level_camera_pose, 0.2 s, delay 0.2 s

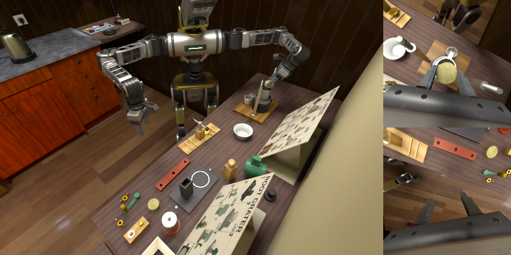R -230 600 589, 0 100 0, -17 0 -98, 63. L 424 624 951, -43 88 20, 43 0 90, 48. Base. Camera 846, -3 72 70, 100 4 0
R442650397500600500483500402063 L606656488457588520543500590048 B500500500

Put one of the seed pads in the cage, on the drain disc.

L604657488457588520543500590044
